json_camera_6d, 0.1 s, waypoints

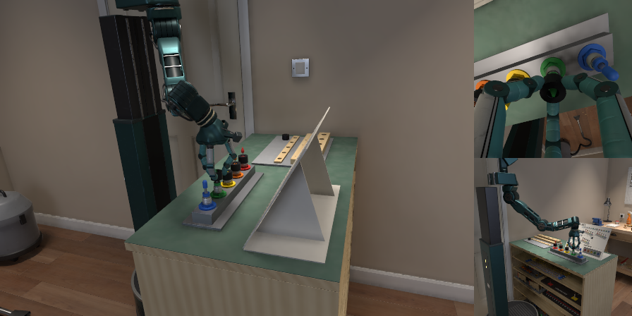R -61 42 966, 6 94 33, -94 17 -31, 27, tips 0 -22 151, 19 11 151, -19 11 151. Base. Camera 1332, -7 -94 -33
{"arm": {"position": [-0.061, 0.042, 0.966], "rotation": [0.345, 0.290, -0.893, -0.936, 0.170, -0.307], "gripper": 0.027, "thumb": [0.000, -0.022, 0.151], "index": [0.019, 0.011, 0.151], "middle": [-0.019, 0.011, 0.151]}, "base": [0.000, 0.000, 0.000]}

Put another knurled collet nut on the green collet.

{"arm": {"position": [-0.060, 0.049, 0.968], "rotation": [0.352, 0.292, -0.890, -0.934, 0.177, -0.311], "gripper": 0.013, "thumb": [0.000, 0.004, 0.137], "index": [-0.012, -0.007, 0.128], "middle": [0.013, -0.009, 0.128]}, "base": [0.000, 0.000, 0.000]}
